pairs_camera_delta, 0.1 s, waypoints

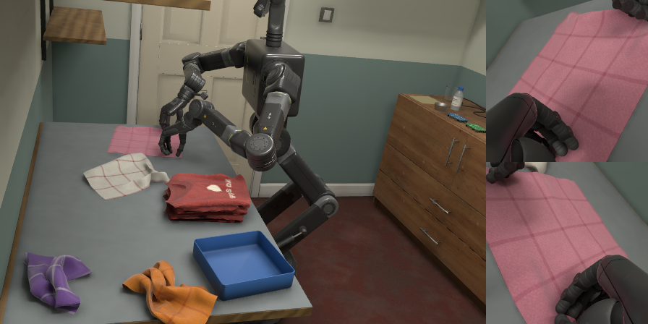R -297 -133 2136, -13 91 40, -77 16 -62, 1, tips 16 42 120, 21 56 123, 4 60 123, -12 57 122, -28 59 109. L -264 -39 1929, -14 91 40, 92 26 -28, 19, tips 14 -26 125, 21 -59 125, 4 -60 126, -13 -59 122, -28 -61 109. Base. Camera 784, 13 -91 -40

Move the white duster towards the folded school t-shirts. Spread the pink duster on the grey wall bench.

R: position x=-1 y=+2 z=+1 rotation rx=+0.0 ry=-0.1 rz=-0.1 grip=-1 thumb thumb_x=+0 thumb_y=+5 thumb_z=-1 index index_x=+0 index_y=-5 index_z=-2 middle middle_x=+0 middle_y=-2 middle_z=-1 ring ring_x=+0 ring_y=-2 ring_z=+0 little little_x=+0 little_y=-2 little_z=+0 | L: position x=-2 y=+3 z=+2 rotation rx=+0.1 ry=+0.1 rz=-0.2 grip=-9 thumb thumb_x=+0 thumb_y=-2 thumb_z=+0 index index_x=+0 index_y=+6 index_z=+0 middle middle_x=+0 middle_y=+6 middle_z=+0 ring ring_x=+0 ring_y=+6 ring_z=+0 little little_x=+0 little_y=+4 little_z=+0 | base forward=+0 left=+0 turn_left=+0.0
